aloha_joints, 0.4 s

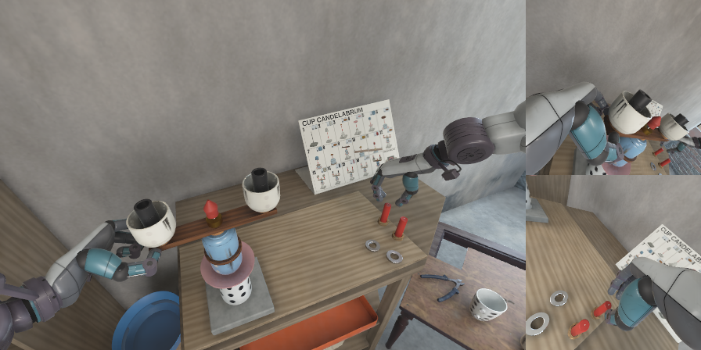R joints 115 79 -125 109 64 -33 31, 623 -455 123, -1 0 -100, 98 22 -1, 32, tips 21 32 153, 33 84 155, 9 84 154. L joints 47 29 -9 88 92 -72 22, 749 165 291, -25 -89 -37, -96 27 0, 19, tips 24 -30 133, 25 -85 135, 9 -55 78. Torso joints 533. Camera 374 142 652, 69 -41 -59, -57 -82 -10
[0.816, 0.507, -0.158, 1.542, 1.614, -1.250, 0.386, 0.16, 0.024, -0.030, 0.133, 0.025, -0.085, 0.135, 0.009, -0.055, 0.078, 2.010, 1.383, -2.174, 1.906, 1.118, -0.574, 0.544, 0.27, 0.021, 0.032, 0.153, 0.033, 0.084, 0.155, 0.009, 0.084, 0.154, 0.533]

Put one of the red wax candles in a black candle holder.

[0.814, 0.506, -0.156, 1.540, 1.616, -1.251, 0.381, 0.04, 0.023, -0.039, 0.130, 0.028, -0.073, 0.131, 0.009, -0.055, 0.078, 1.881, 1.357, -2.120, 1.876, 1.017, -0.515, 0.622, 0.27, 0.021, 0.032, 0.153, 0.033, 0.084, 0.155, 0.009, 0.084, 0.154, 0.534]
